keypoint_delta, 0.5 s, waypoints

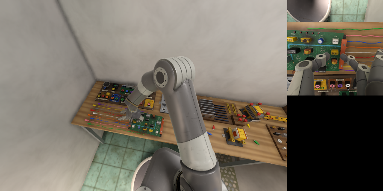R -75 855 384, -3 100 1, -97 -3 24, 31, tips 0 -28 175, 30 123 159, 0 26 178, -30 125 157. Base. Head 26 54. Camera 930, 0 80 60, 100 0 0

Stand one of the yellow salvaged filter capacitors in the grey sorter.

R501525500494500501503499499t500500500i500502498m500500500r500501500 B500500500 E499500
